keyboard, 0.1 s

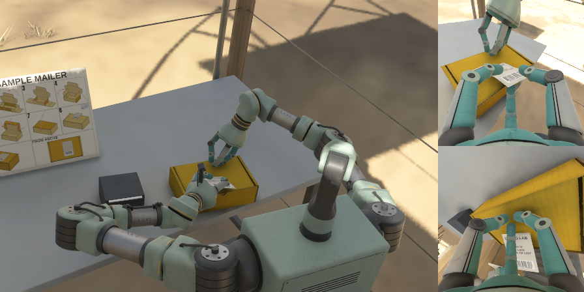R 133 1195 1434, -39 91 -16, 75 21 -63, 10, tips 0 -12 147, 14 6 148, -10 6 146. L 131 1150 1282, 43 27 86, 76 -62 -18, 31, tips 0 24 146, 21 -12 147, -19 -11 146. Base. Camera 1291, 8 62 78, 99 -12 0

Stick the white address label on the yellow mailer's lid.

R> d2 f2 s11 z6 index 0 2 0 L> a15 r8 s9
